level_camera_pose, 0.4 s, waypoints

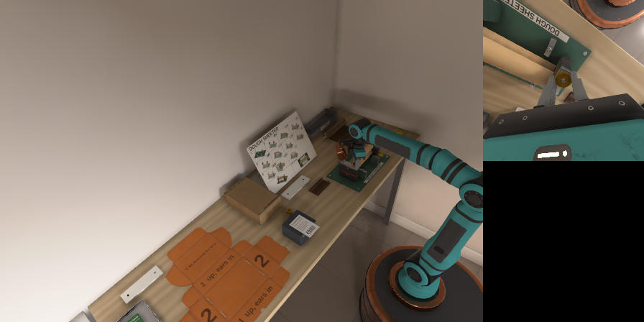R 448 1143 1234, 0 100 0, -1 0 -100, 28. Base. Camera 1269, -8 64 76, 99 13 0
R612786558500600500499500400028 B500500500

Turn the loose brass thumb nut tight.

R612786558500600499416500445023
